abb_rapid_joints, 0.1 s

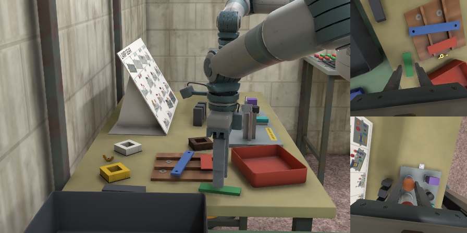R joints 92 56 -103 134 -99 87 -11, 438 -284 89, 0 -10 -99, -100 1 0, 40. L joints 98 55 -120 122 -99 68 -125, 494 299 36, 0 0 -100, -22 -98 0, 45. Torso joints 739. Base. Camera 562 1195 454, 4 -96 -29, -100 -4 0
T_ROB_R: MoveAbsJ [91.7,56.1,-103.0,134.0,-98.6,86.6,-11.2], vmax, fine, tool0;
T_ROB_R: g_MoveTo 39.7;
T_ROB_L: MoveAbsJ [98.2,54.8,-119.7,121.7,-98.6,67.8,-125.1], vmax, fine, tool0;
T_ROB_L: g_MoveTo 45.1;
Set_torso [739.0];
Set_base [0.0,0.0,0.0];

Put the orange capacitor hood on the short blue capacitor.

T_ROB_R: MoveAbsJ [91.7,56.3,-103.0,134.1,-98.6,86.6,-11.3], vmax, fine, tool0;
T_ROB_R: g_MoveTo 29.9;
Set_base [0.1,0.0,0.0];
